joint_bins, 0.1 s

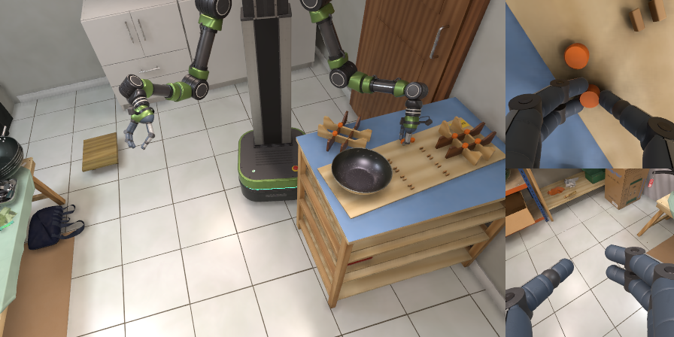R joints 42 26 102 60 -94 65, 645 -525 267, 79 -20 -57, -25 -97 0, 32, tips 0 -25 146, 12 24 147, -12 24 147. L joints 48 21 85 31 -85 124, 482 587 27, -5 2 -100, 98 -20 -5, 11, tips 0 17 145, 12 -10 147, -12 -13 146. Torso joints 572. Base. Camera 1598 -10 1206, -65 -6 -76, 1 100 -8

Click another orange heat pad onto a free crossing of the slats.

128 128 128 128 128 128 65 128 128 128 128 128 128 128 128 128 128 130 136 128 119 133 0 128 128 128 128 128 128 128 128 128 128 128 128 128
